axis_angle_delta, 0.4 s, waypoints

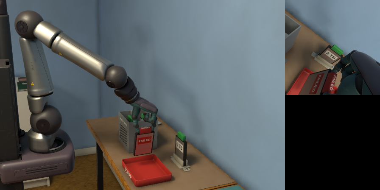R 397 -156 1007, 0 0 -100, 100 0 0, 26, tips 13 19 124, 14 75 125, 7 45 63, -11 43 56, -22 42 51. Camera -39 -1246 1493, 35 89 -29, 93 -36 1

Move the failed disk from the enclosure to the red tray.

position: -0.3 1.0 -3.1; gripper: 1.1; thumb: 0.3 2.3 -0.6; index: 0.5 -2.4 -0.6; middle: 0.0 0.0 0.0; ring: 0.0 0.0 0.0; little: 0.1 -0.1 0.1
